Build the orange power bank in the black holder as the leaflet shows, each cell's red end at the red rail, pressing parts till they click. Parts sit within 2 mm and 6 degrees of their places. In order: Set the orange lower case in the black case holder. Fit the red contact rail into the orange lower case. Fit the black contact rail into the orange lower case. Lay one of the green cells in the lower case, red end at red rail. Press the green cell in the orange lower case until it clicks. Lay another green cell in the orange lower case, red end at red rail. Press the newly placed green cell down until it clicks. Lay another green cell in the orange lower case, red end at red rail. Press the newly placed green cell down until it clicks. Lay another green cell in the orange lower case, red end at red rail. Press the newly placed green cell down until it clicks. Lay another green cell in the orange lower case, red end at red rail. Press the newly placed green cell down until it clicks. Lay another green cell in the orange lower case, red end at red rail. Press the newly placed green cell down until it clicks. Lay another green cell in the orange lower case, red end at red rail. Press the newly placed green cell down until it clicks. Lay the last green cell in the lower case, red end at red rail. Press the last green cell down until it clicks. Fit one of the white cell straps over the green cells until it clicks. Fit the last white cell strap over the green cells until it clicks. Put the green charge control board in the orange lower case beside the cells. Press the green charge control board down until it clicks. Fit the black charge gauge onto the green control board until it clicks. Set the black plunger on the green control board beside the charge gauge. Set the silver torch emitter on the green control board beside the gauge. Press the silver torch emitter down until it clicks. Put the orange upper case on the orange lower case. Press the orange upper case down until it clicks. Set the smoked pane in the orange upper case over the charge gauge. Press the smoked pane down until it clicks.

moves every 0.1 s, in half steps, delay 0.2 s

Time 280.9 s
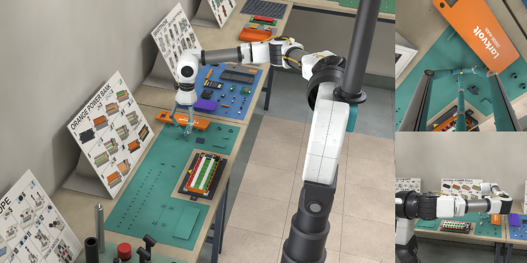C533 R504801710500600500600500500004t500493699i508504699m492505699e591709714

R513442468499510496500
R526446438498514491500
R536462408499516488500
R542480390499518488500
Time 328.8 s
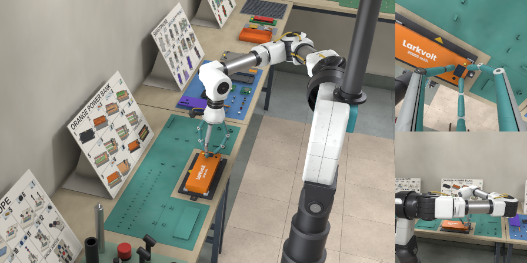C533 R527794668496600500530501595034t500477699i521512699m480512699e602705717

R500488497501500494500t500502500i498499500m500500501
R501490494501500494500t500504500i496498500m503498500
R500494493t500504500m505497500
R502500493t500504500i496498500m505497500
Rt500504500i496498500m504497500
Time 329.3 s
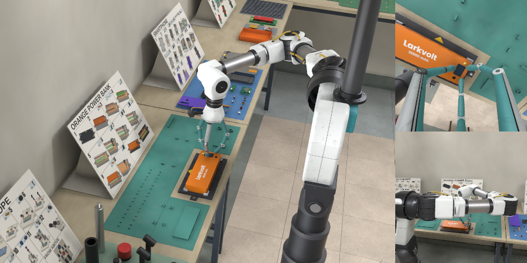C533 R527793668499600500530500595030t500480699i518510699m480512700e600705717

Rt500503499i496498499m505497498
R500502497t500514495i482490493m519489492
R500506497t500503499i496497499m505497499
R500514497t500509497i489493496m511494496
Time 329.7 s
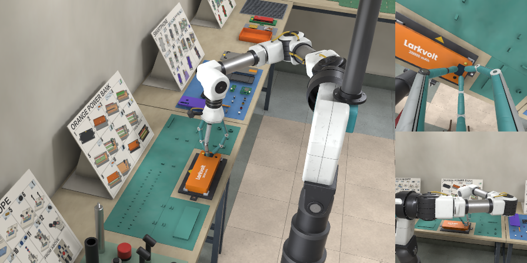C533 R527793668499600500530500595017t500485698i512507698m487507698e600705716

R502516496t500493503i508505504m492505504
R503518498t500493503
R503518500t500490504i510506504
Rt500489504i511506504m491506504
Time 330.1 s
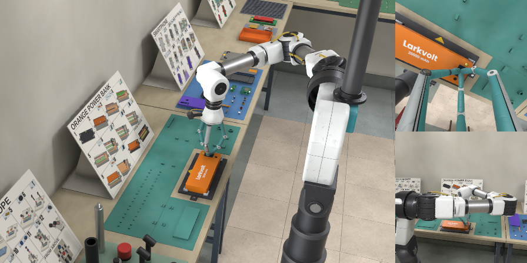C533 R527795667499600500530500595001t500492696i506503696m494503696e600705716

Rt500488505i512507505m489506505
Rt500486505i513508505m488507505
Rt500485505i514509505m487508505
R503516500t500483505i516510505m485509505
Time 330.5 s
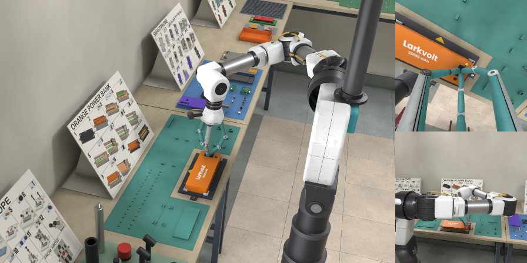C533 R527794667499600500530500595003t500491697i507504697m493504697e600705716

R502506499t500482505i516510505m484510505
R503490498t500480505i516510505m483511505
R504466499t500484502i520511504m479513504
R506436501502504499500t500483500i513507500m477514502
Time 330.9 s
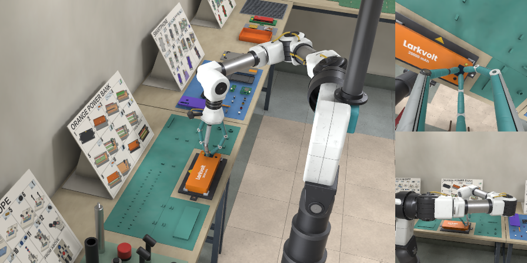C533 R527794667499600500530500595023t500480701i515509699m486508699e600705716

R510404513500510500500t500491498i506503498m490506498
R520392530500516500500t500494498i504503498m496502498
R538416564500520500500t500497498i504502498m500500498
R553448590500520500500t500498499
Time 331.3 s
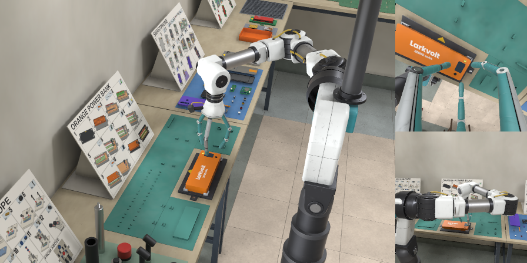C533 R528783669499600500533500594066t500461701i532519701m464521701e603701718

R562478609500520500500
R562492609500518500500
R555496596502516499500
R545496579502514499500
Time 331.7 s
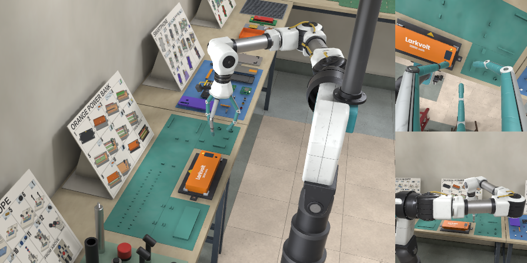C533 R537774685499600500544500590070t500459699i536521699m464521699e621693719

R527496549
R514498522
hold
R500498497
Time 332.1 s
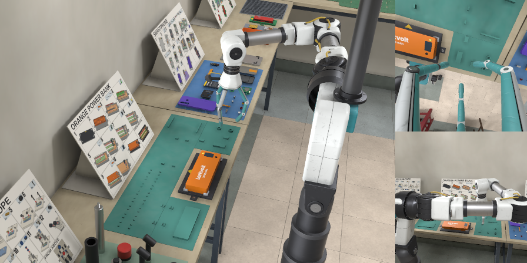C533 R544774698500600500551500586070t500459699i536521699m464521699e630690718

hold
hold
hold
hold
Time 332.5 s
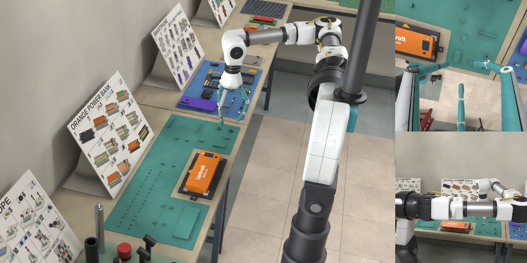C533 R544774698500600500551500586070t500459699i536521699m464521699e630690718

hold
hold
hold
hold
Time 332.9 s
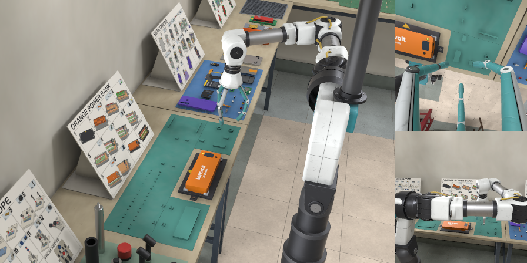C533 R544774698500600501551500586070t500459699i536521699m464521699e630690718

done
